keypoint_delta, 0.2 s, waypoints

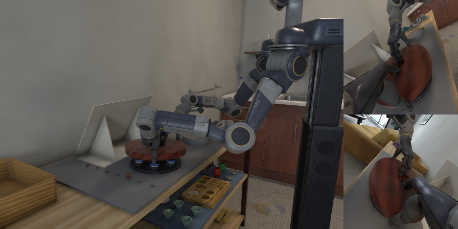R -4 365 1118, -12 98 -13, -69 -18 -70, 88, tips 16 -7 124, 23 97 125, 6 97 126, -10 43 55, -22 42 51. L -65 365 967, 0 98 19, 1 19 -98, 92, tips 15 5 125, 23 -103 125, 6 -100 126, -10 -43 56, -22 -42 51. Base. Camera 455, 0 20 98, 100 -1 0

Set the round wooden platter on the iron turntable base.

R502505502484499487507500506t500542499i500478501m499480498r500500500l500500500 L501506500499497515500502486t498464501i499520503m499521499r500500500l500500500 B500500500
